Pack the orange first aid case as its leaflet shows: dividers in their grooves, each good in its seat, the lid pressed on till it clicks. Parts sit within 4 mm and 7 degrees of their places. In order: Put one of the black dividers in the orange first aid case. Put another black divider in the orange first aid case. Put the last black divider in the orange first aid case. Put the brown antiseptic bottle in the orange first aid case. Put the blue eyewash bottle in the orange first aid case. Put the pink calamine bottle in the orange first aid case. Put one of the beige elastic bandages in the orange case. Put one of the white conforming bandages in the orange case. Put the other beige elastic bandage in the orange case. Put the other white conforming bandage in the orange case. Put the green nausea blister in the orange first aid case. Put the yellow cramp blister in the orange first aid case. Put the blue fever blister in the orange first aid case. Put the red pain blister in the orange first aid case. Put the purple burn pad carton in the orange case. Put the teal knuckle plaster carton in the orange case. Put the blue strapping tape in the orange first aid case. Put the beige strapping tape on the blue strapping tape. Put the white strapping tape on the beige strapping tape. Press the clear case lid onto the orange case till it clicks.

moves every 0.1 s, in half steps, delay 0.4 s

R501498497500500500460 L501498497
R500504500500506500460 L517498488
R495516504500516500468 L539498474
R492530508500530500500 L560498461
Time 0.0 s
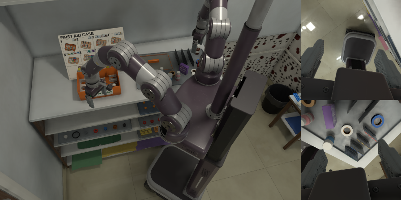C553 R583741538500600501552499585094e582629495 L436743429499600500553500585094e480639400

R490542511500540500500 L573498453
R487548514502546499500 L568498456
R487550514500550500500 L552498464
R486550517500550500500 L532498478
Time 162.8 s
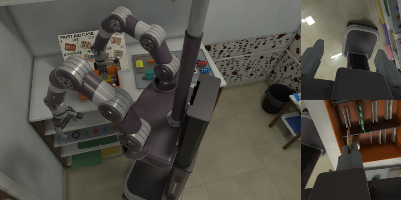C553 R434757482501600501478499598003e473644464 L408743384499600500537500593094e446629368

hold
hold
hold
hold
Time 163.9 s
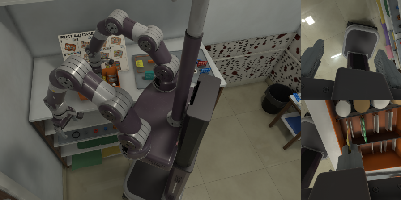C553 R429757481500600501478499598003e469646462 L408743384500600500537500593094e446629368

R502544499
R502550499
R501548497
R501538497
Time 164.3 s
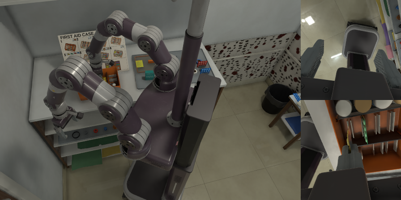C553 R429760480500600500477500597003e469648462 L408743384499600500537500593094e446629368

R502526499
R504512498
R502502499
hold
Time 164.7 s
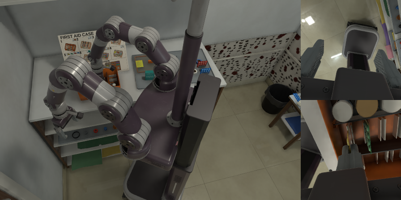C553 R429771480500600500477500597003e465655464 L408743384499600500537500593094e446629368

hold
hold
R502502499
R502508499
R502510499
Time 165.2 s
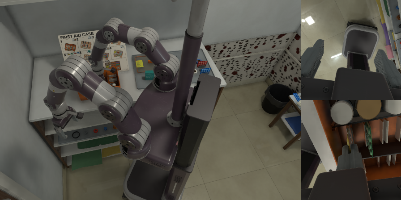C553 R429774480499600500477500597003e464658465 L408743384499600500537500593094e446629368

R502510499
R502508499
R502510499
R502510499
R502510499
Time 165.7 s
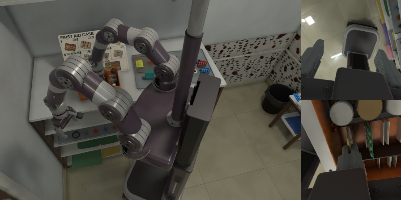C553 R429775480499600500477500597003e464659465 L408743384500600500537500593094e446629368

R500508500
R502508499
R502510499
R502510499
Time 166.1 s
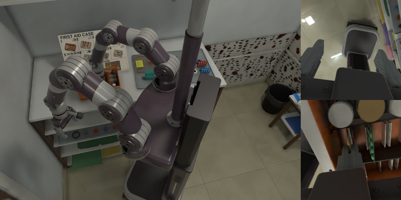C553 R429778480500600500477500597003e463661465 L408743384499600500537500593094e446629368

R502506499
hold
R502498499
hold
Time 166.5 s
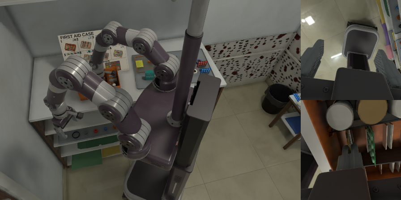C553 R429780480499600500477500597003e462663466 L408743384499600500537500593094e446629368

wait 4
R502498499500500500510
R501498497500500500509
hold
R502498499
hold
